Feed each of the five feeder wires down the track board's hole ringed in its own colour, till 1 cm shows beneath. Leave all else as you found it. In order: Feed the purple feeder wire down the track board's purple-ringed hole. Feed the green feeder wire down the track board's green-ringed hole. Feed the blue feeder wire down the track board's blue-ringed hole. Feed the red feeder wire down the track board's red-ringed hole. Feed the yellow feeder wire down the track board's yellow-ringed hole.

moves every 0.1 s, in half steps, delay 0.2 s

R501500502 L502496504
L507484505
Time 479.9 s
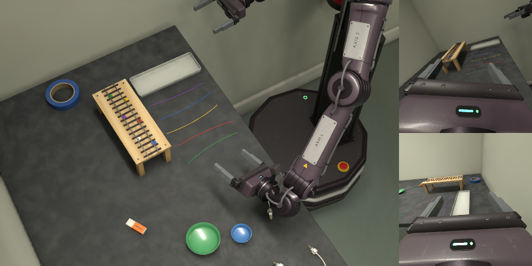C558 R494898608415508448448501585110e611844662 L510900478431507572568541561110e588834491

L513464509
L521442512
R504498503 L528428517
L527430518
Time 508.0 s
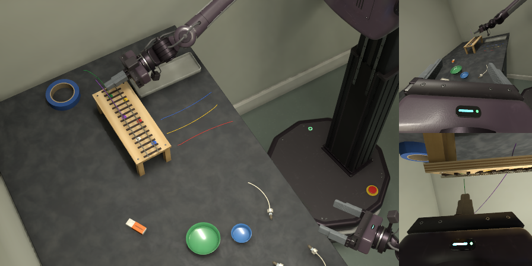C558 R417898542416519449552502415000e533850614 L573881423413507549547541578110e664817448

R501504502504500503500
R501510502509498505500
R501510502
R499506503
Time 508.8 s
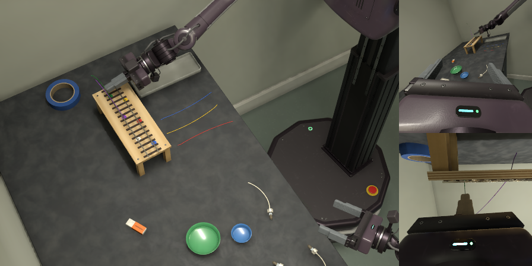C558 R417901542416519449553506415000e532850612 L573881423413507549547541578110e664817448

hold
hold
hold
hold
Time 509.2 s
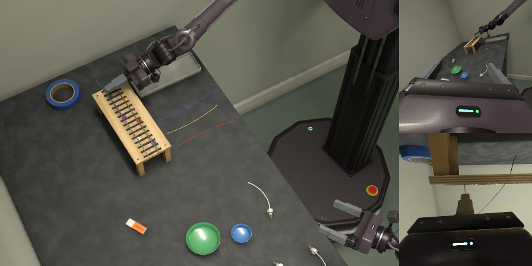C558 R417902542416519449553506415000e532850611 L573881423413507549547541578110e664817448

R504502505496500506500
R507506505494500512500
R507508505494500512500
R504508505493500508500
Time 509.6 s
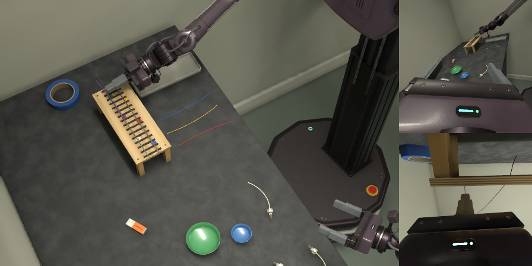C558 R417903542415516449552507415000e532850611 L573881423413507549547541578110e664817448

R504512503
R502512504496502502500
R502510504
R502506504497500499500
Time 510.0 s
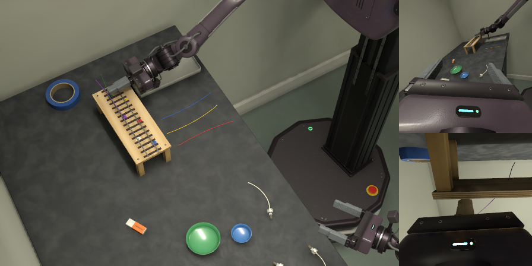C558 R418905542415510449552506415000e532851606 L573881423413507549547541578110e664817448

hold
R502500504
hold
hold
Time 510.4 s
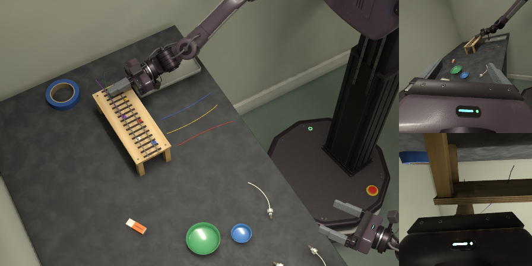C558 R418906542415509449552505415000e532851604 L573881423413507549547541578110e664817448

hold
hold
hold
R502498504
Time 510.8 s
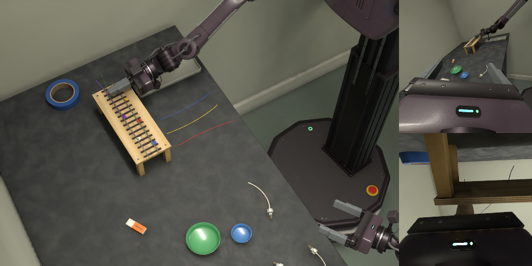C558 R418907543415509449552505415000e532851604 L573881423413507549547541578110e664817448

hold
hold
hold
hold
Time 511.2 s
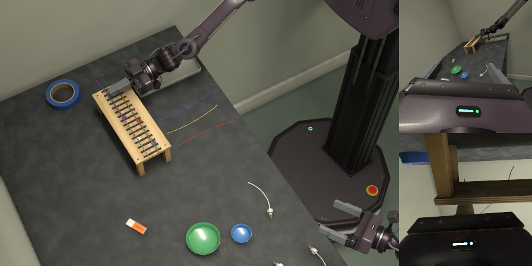C558 R418907543415509449552505415000e532851604 L573881423413507549547541578110e664817448

hold
hold
hold
hold
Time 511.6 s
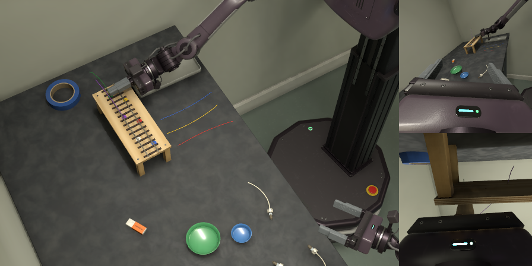C558 R418907543415509449552505415000e532851604 L573881423413507549547541578110e664817448

hold
hold
hold
hold
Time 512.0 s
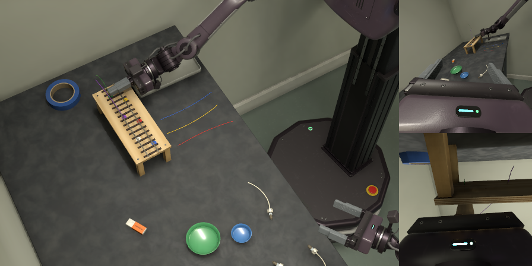C558 R418907543415509449552505415000e532851604 L573881423413507549547541578110e664817448

hold
hold
hold
hold
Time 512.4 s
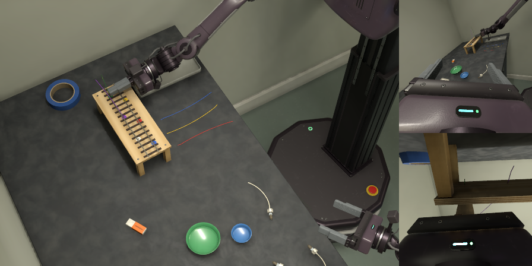C558 R418907543415509449552505415000e532851604 L573881423413507549547541578110e664817448

hold
hold
hold
hold
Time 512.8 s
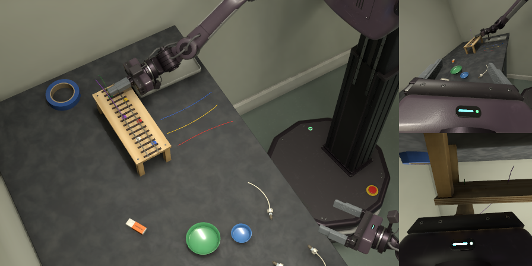C558 R418907543415509449552505415000e532851604 L573881423413507549547541578110e664817448

hold
hold
hold
hold
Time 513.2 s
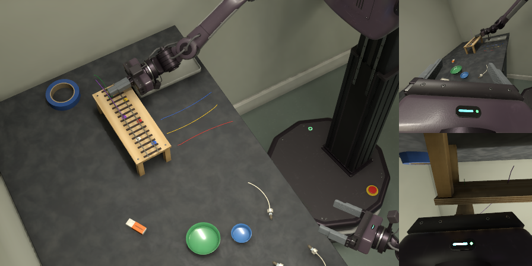C558 R418907543415509449552505415000e532851604 L573881423413507549547541578110e664817448

hold
hold
hold
hold
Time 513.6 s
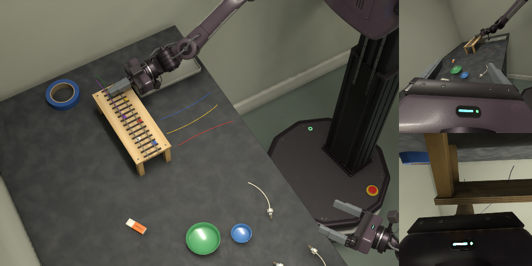C558 R418907543415509449552505415000e532851604 L573881423413507549547541578110e664817448

hold
hold
hold
hold
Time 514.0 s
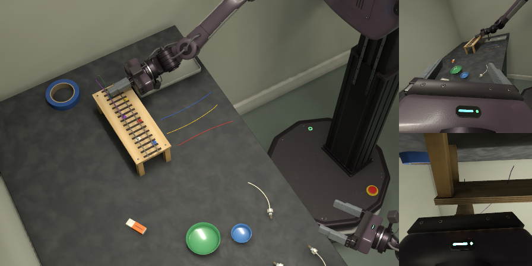C558 R418907543415509449552505415000e532851604 L573881423413507549547541578110e664817448

hold
R502498504500500500514
hold
hold
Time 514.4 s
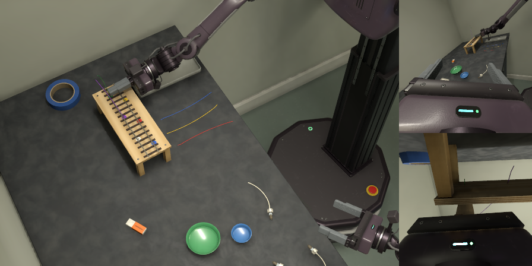C558 R418907543415509449552505415000e532851604 L573881423413507549547541578110e664817448

hold
hold
hold
R511498508501500497500
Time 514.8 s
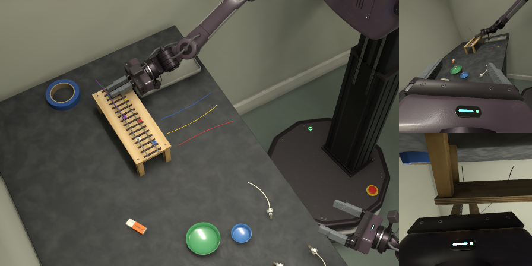C558 R418907543415509449552505415014e532851604 L573881423413507549547541578110e664817448

R529496519504500494500
R555498531508500489500
R578500538513500481500e547500602
R595504536517498472500
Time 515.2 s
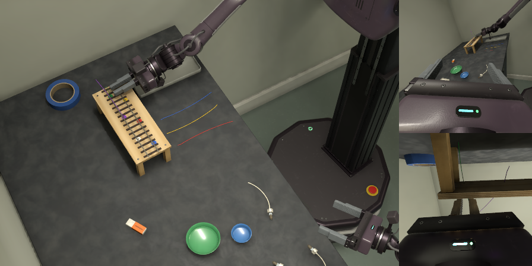C558 R422906545415514449552505415014e535852609 L573881423413507549547541578110e664817448

R606508527521498465500
R606512518524498462500
R599516508527498458500
R589520500527498458500
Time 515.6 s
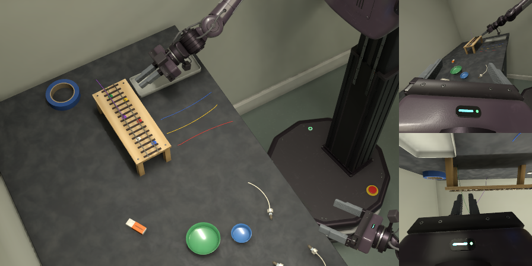C558 R444908552422540452554505416014e546850632 L573881424413507549547541578110e664817448

R580522495527498458500
R575526495527498458500
R568526494527498458500
R562528495527498458500
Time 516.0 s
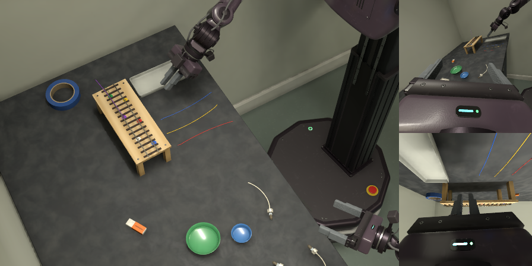C558 R463912551440571463556505418014e549846641 L573881423413507549547541578110e664817448

R558530496528498458500
R553532499528498458500
R547534502526498457500e495536398
R541534502525498459500
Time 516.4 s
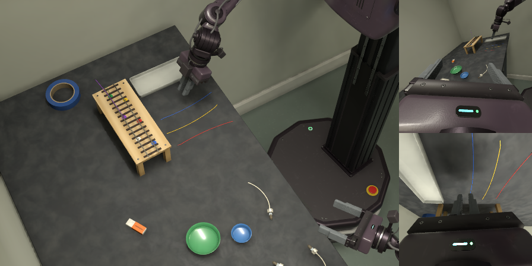C558 R477919550465592479559504419014e549851632 L573881423413507549547541578110e664817448

R533530504523498465500
R527524505517498472500
R520516504510500480500
R511510504506500488500
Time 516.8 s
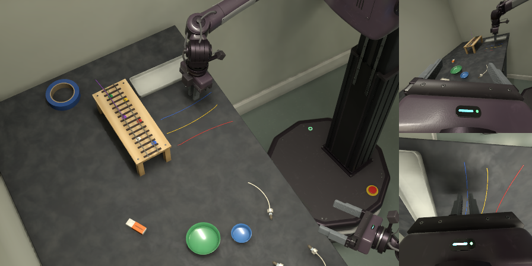C558 R485926551492600496561502420014e549857612 L573881423413507549547541578110e664817448

R506504504502500495500
R504500503501500497500
hold
R498498501
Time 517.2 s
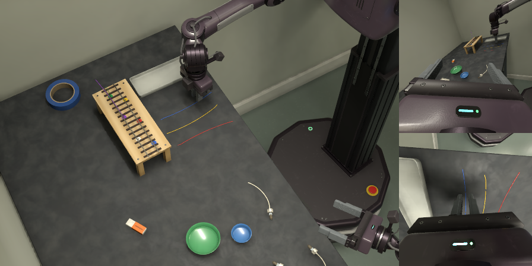C558 R487928552500600500561500421014e548857605 L573881423413507549547541578110e664817448

R505504506
R516512515
R519520517
R515524513
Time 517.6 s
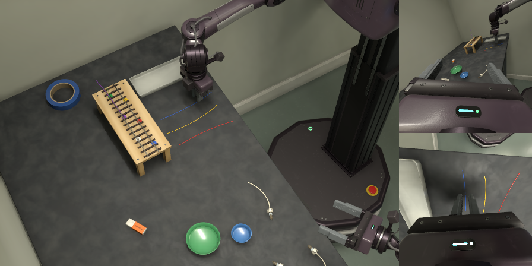C558 R488928552500600500561500421014e548858605 L573881423413507549547541578110e664817448

R508520507
R503514505
R501510502
R501506502
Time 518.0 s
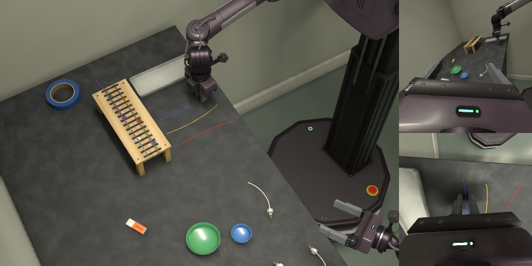C558 R491933554500600500561500421014e549857609 L573881423413507549547541578110e664817448

R501504502
hold
hold
hold
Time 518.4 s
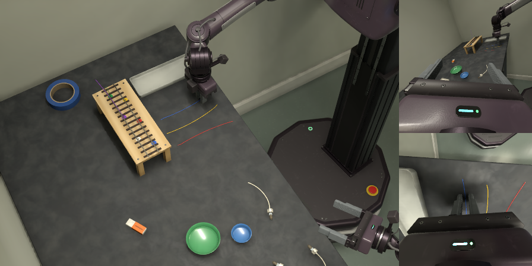C558 R490934554500600500561500421014e548857610 L573881423413507549547541578110e664817448

R502500504500498500486
hold
R502500504500500500500
hold
hold
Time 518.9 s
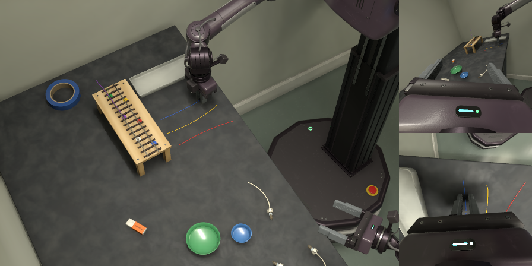C558 R491934554500600500562500421007e548857610 L573881423413507549547541578110e664817448

hold
hold
R499500503
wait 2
R498488501497500504500
R499472498495500509500
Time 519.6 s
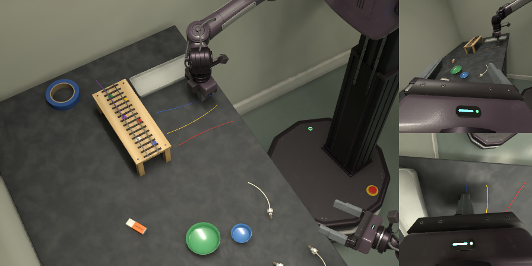C558 R491934554500600500561500421000e548857610 L573881423413507549547541578110e664817448

R499452489492500515500
R501438479488500521500
R499430470485498525500
R498430459483498528500
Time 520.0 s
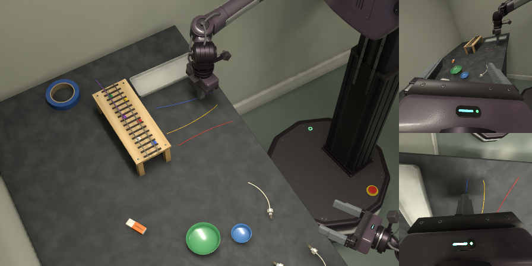C558 R490927552491600495561502421000e551858613 L573881423413507549547541578110e664817448

R494434450482498531500
R490440447482498531500
R487446444482498531500
R483450442482498531500
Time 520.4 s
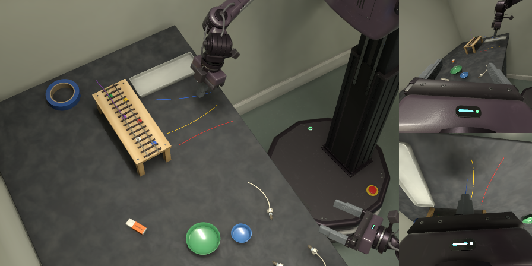C558 R489912542470594483561506421000e552855624 L573881423413507549547541578110e664817448

R476454441480500532500
R469456440480500532500
R460462439482498531500
R454468440482498531500
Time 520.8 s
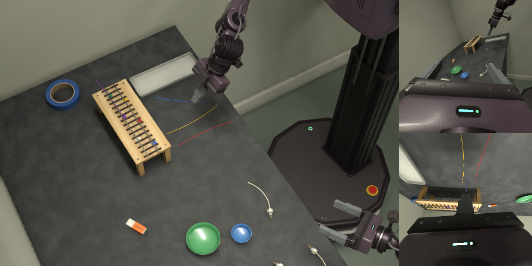C558 R485901528449581471560509421000e537846631 L573881423413507549547541578110e664817448

R446474439482498531500
R439480438480498532500
R430490438480500532500
R425498441482500531500e486508425
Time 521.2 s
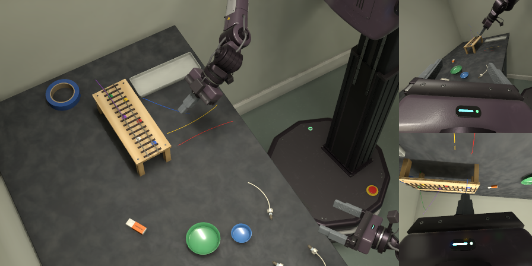C558 R474895514433562460559513420000e525842625 L573881423413507549547541578110e664817448

R430504447484498527500e489508427
R441508460488498521500e500508436
R458512473491500513500e504508449
R473508484493500508500
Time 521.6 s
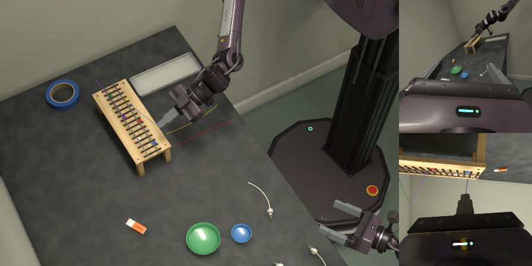C558 R458895501422541453556516419000e522843610 L573881423413507549547541578110e664817448

R487504495495500504500
hold
hold
hold
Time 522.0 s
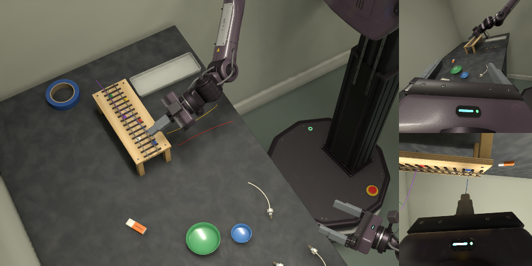C558 R453897498419534452555516418000e522844602 L573881423413507549547541578110e664817448

R501500502
hold
R499504503498500505500
R498512501494498514500
R500514500492498520500
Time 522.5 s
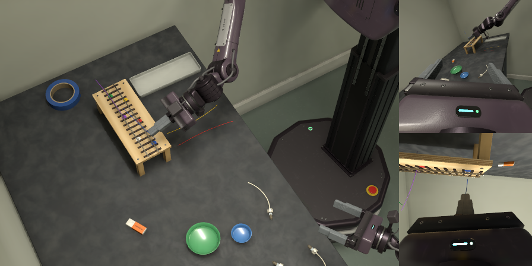C558 R453897498419535452555515418000e522844602 L573881423413507549547541578110e664817448

R501510502492500520500
R504508503494500514500
R501506502
R499504503
